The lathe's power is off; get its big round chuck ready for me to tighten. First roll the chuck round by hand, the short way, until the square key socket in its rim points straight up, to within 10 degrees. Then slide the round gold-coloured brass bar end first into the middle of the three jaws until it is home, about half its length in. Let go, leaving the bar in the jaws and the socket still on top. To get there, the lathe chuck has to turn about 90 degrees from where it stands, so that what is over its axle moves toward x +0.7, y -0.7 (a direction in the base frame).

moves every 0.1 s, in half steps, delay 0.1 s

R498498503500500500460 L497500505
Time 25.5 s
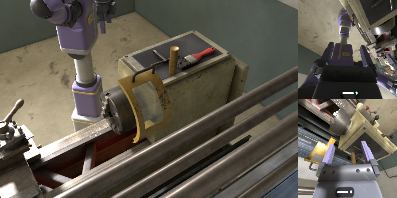C543 R461659513500600500520500598068e409630501 L495642573500600500480500402068e459617610

R498498503500520500460
R497500505500550500460
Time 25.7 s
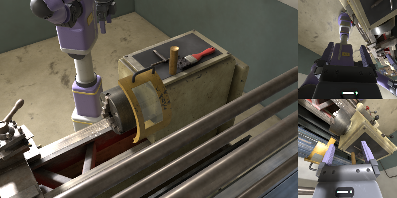C543 R461659513500600500522500598065e409630501 L495642573499600500480500402068e460618610

R495500504500576500460
R495498504500592500460
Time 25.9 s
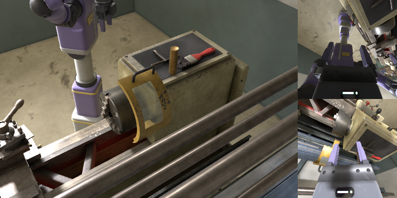C543 R461659513500600501552500586029e408629503 L495642573499600501480500402068e460618610

R498498503500602500471
R498498503500604500500
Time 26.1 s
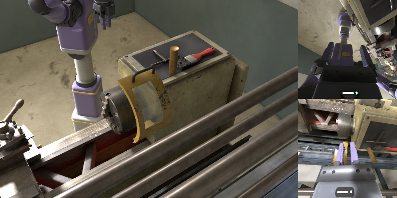C543 R461659513500600501574500568008e408628503 L495642573499600500480500402068e460618610

R498498503498604499500
R498498503500604500500
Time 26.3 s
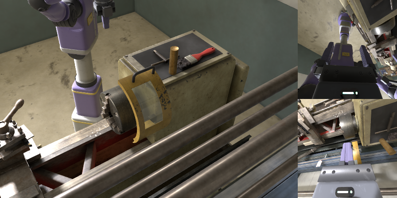C543 R461659513500600500597500524000e406624507 L495642573499600500480500402068e460618610

R496498502500604500500
R495498504500604500500e501490510
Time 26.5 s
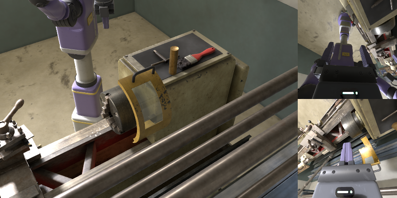C543 R461659513500600501599500485000e405621509 L495642573499600500480500402068e460618610

R497498505500604500500e504498500
R498500503500604500500e504500500
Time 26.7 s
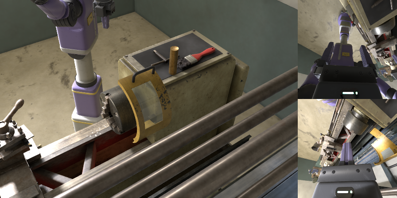C543 R461659513500600501590500456000e405621510 L495642573499600500480500402068e460618610

R498500503498604499500e504500500
R498498503498606499500e505502496
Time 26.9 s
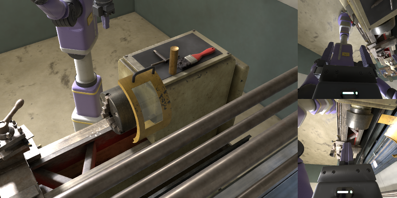C543 R461659513500600501566501425000e405621510 L495642573499600500480500402068e460618610

R497498505500606500500e507502497
R497500505500604500500e506498501
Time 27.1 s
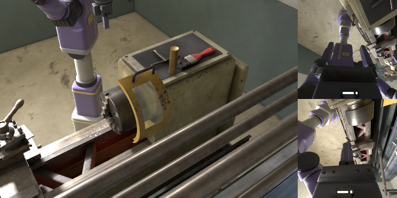C543 R461659513500600500522500402000e405621509 L495642573499600500480500402068e460618610

R498498503500604500500e505498503
R496498502500604500500e505500499
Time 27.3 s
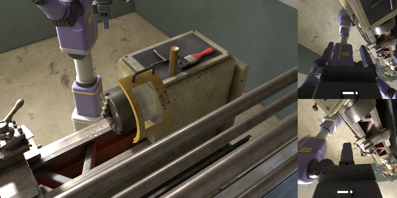C543 R461659513500600500482501402000e405621510 L495642573499600500480500402068e460618610

R496500502500604500500e505502496
R498500503500604500500e507500497 L495500504
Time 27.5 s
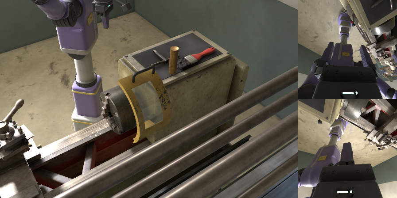C543 R461659513500600500454501411000e405621510 L495642573499600500480500402068e460618610

R497498505500606500500e506498501
R497498505500606500500e506500501
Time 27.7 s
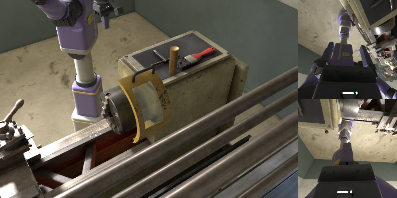C543 R461659513500600501423501436000e405621509 L495642572499600500480500402068e460617610

R497498505499596502500e507502497
R498498503499582502500
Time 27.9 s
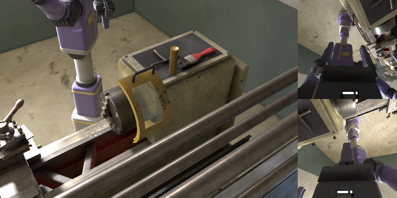C543 R461659513500600501404500470000e405621510 L495642573499600500480500402068e460618610

R481514489505564496500
R454536468511542486500e439540477
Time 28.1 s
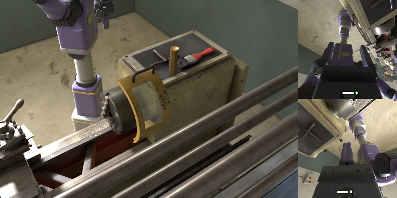C543 R460659512500600501400500499000e405621510 L495642573499600500480500402068e460618610

R439550454516530481500e420566466
R437558453517526480500e422574474
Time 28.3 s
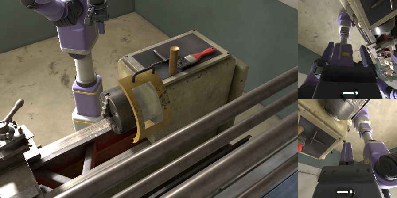C543 R453666506509599507402508516000e393629506 L495642573499600500480500402068e459618610

R444562457516524481500
R449566460516524481500
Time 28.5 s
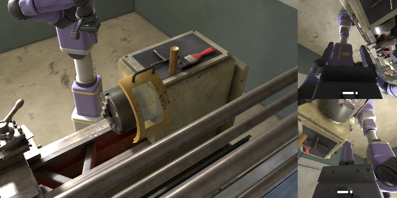C543 R447673501518598513405514526000e384637505 L494642572499600501480500402068e460618610

R454570463516526481500
R458574465516526481500
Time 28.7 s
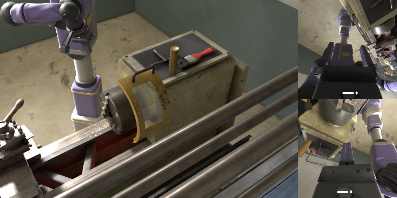C543 R442681496526595517409519537000e377642507 L495642572499600500480500402068e460618610

R461576465515526483500
R463580464513526482500
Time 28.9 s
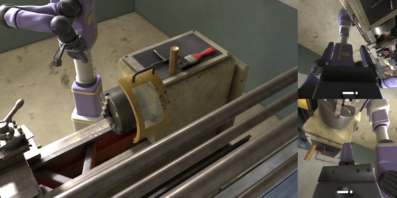C543 R440687493533592520413521545000e374644509 L495642573499600500480500402068e460618610

R471586466514526480500
R477588472516526481500
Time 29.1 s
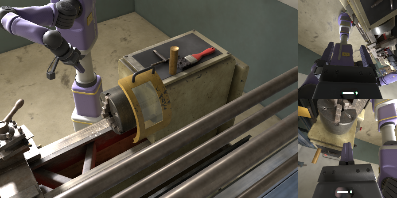C543 R436696489541588522420524554000e371647511 L495642573499600500480500402068e460618610

R486590477516526481500
R492592481514526480500e497554489
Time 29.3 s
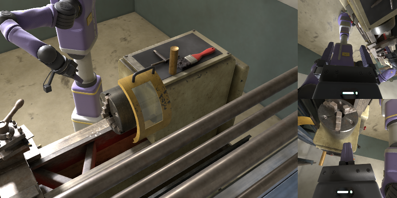C543 R434706486550583523427525564000e369651511 L495642572499600500480500402068e460618610

R500588488513526482500e500558488
R504580493512524484500
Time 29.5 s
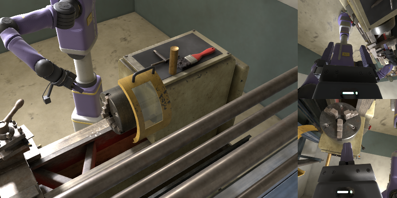C543 R434717484558578523436526572000e368657510 L495642572499600500480500402068e460618610

R505558496509516489500
R503534499506510494500
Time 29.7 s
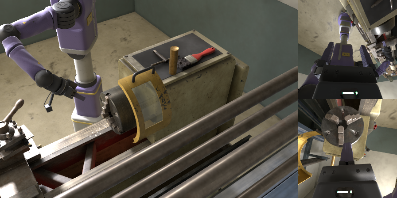C543 R435726483565573522445526579000e369665508 L495642573499600500480500402068e460618610

R499516502
hold
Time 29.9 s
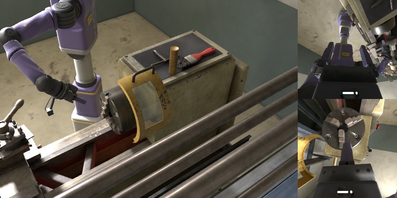C543 R436728483566572521447526581000e369666508 L495642573499600500480500402068e460618610

hold
R498498503
hold
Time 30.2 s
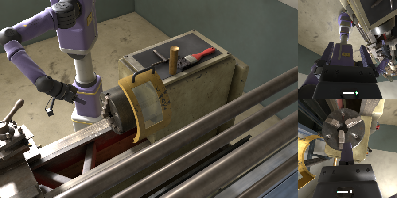C543 R435729483566572521447526581000e369666508 L495642573499600500480500402068e460618610

hold
R497496505
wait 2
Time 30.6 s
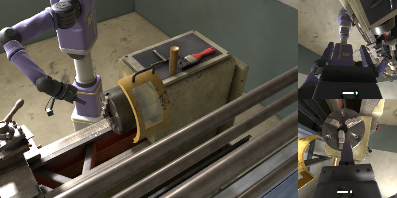C543 R435729483566572521447526581000e369666508 L495642573499600500480500402068e460618610

R503500507
R525506517
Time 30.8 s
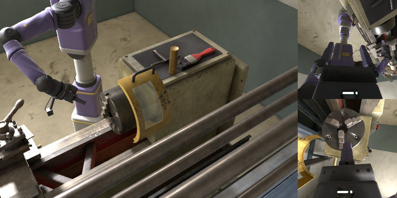C543 R435728483566572521447526581000e369666508 L495642573499600500480500402068e460618610

R548514529
R558516532
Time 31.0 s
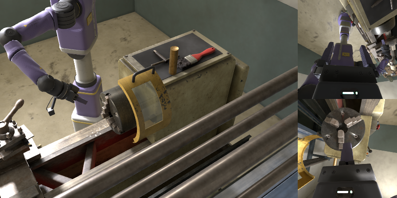C543 R439730485566572521447526581000e372666505 L495642573499600500480500402068e460618610

R553514532
R545512530
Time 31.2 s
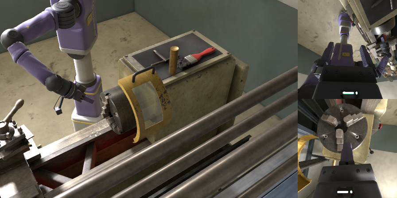C543 R444731487566572521447526581000e374666504 L495642573499600500480500402068e460618610

R537508524
R522502511
